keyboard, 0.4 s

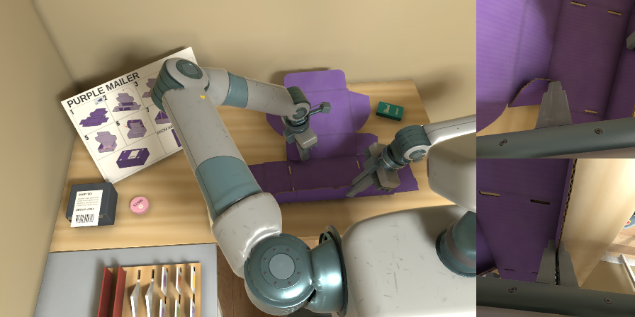R 303 1039 574, -42 91 -3, 8 0 -100, 3. L 176 1025 696, 21 98 2, 41 -7 -91, 0. Base. Camera 1081, -3 83 56, 100 3 0

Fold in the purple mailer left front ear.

R> x2 L> a36 r49 s83
